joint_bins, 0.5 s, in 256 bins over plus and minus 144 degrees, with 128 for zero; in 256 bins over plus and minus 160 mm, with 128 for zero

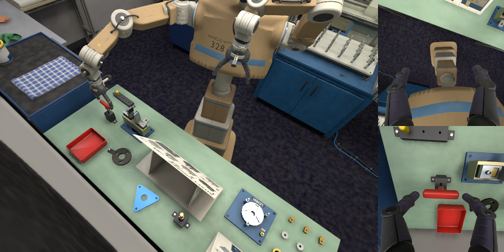R joints 95 48 -130 45 -65 27 22, 421 -571 149, 0 0 -100, 34 94 0, 90, tips 0 -54 146, 0 53 147. L joints 140 0 -99 102 -68 47 -73, 281 38 416, 0 0 -100, 0 -100 0, 126, tips 0 75 146, 0 -74 147. Torso joints 657. Base. Camera 989 41 1004, -56 -13 -82, -31 95 6

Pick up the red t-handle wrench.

127 128 128 127 129 128 128 124 128 136 128 128 118 128 128 128 128 128 128 128 128 255 128 128 128 128 128 128 128 128 128 128
